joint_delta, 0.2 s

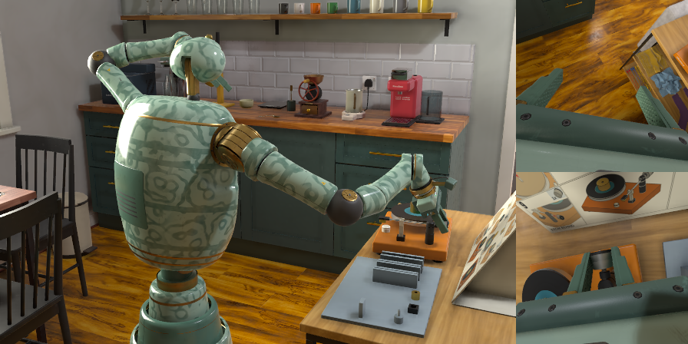R joints 45 59 -25 86 71 -93 -82, 581 -539 106, 45 -27 -85, -82 -51 -27, 28. L joints 35 125 8 127 -77 67 6, 411 320 442, 66 -16 -73, -24 -97 -1, 110. Torso joints 283. Base. Camera -807 -1450 724, 59 76 -28, 79 -62 -1

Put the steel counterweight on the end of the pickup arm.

R575458449451509372512472 L500500500500501500499500 B500500500
